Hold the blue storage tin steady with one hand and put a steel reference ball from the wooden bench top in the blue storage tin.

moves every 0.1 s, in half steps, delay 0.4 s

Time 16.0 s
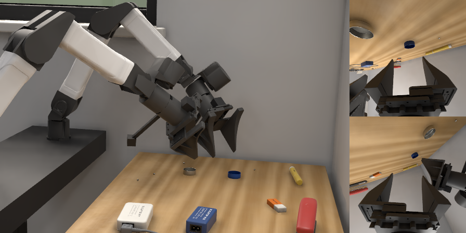C512 R518596600572560533497454589075 L537607628549567445575500566075

hold
hold
hold
hold
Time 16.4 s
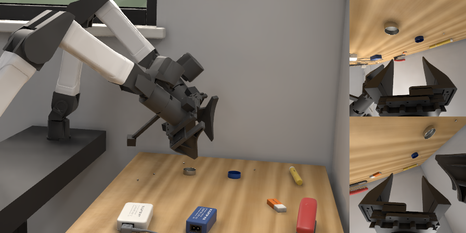C512 R518596600572560533497454589075 L523601630553561441574499567075

hold
hold
hold
hold
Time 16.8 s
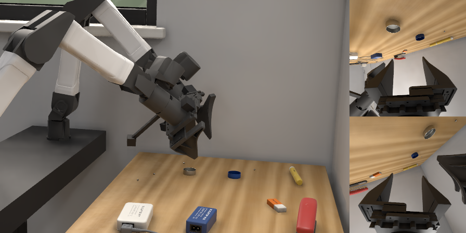C512 R518596600572560533497454589075 L523600629554559440574499567075

hold
hold
hold
hold
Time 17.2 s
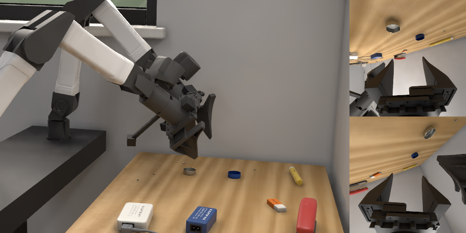C512 R518596600572560533497454589075 L523600629555559440574499567075

hold
hold
hold
hold
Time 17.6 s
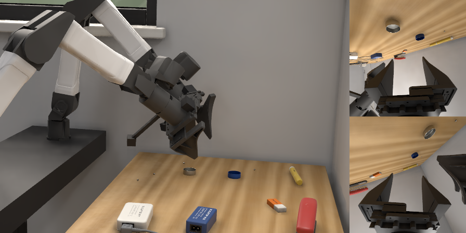C512 R518596600572560533497454589075 L523600629555559440574499567075

done
